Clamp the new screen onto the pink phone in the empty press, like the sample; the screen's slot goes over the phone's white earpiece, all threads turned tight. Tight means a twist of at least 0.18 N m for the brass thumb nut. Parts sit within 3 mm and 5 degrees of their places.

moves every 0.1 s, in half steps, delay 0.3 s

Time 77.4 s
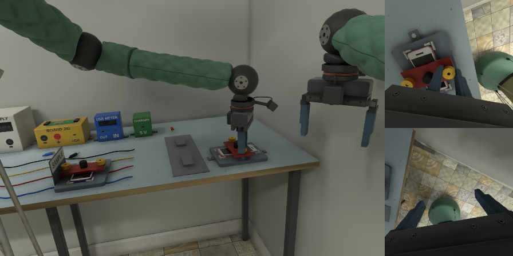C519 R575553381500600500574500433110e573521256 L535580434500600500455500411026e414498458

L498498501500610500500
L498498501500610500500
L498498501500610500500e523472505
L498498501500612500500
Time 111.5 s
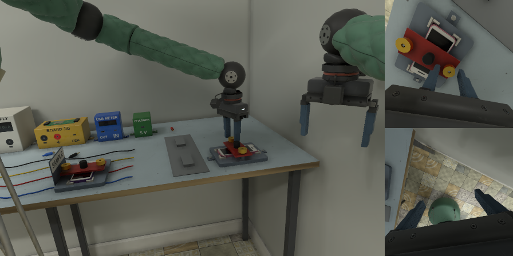C519 R575553381500600500574500433110e573521256 L531578458500600500448500586040e414475468

L463402447500500500500
L465426453
L473448465
L485474482
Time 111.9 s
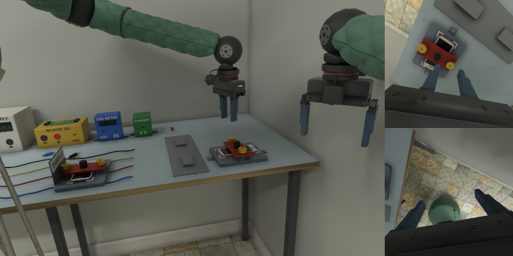C519 R575553380500600500574500433110e573521256 L525555451500600500448500586040e406462473

L494490494
hold
hold
hold
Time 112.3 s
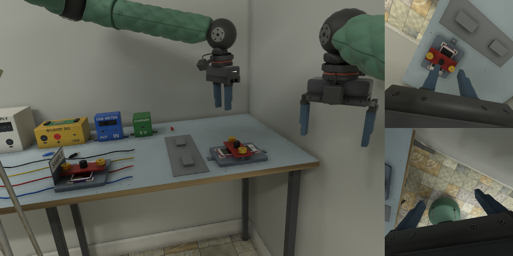C519 R575553381500600500574500433110e573521256 L522548446500600500448500586040e403459474

hold
L497498499
hold
hold
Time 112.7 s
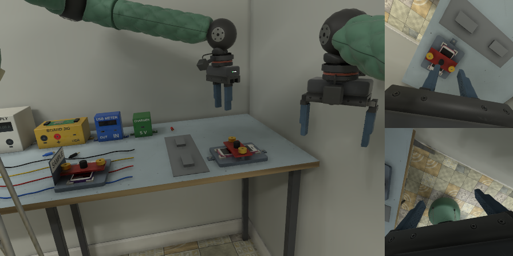C519 R575553381500600500574500433110e573521256 L522548446500600500448500586040e403459474

hold
hold
hold
hold
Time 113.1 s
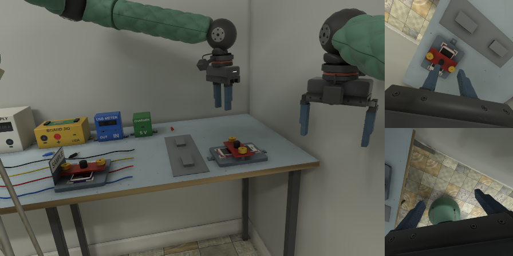C519 R575553381500600500574500433110e573521256 L522549446500600500448500586040e403459474

done
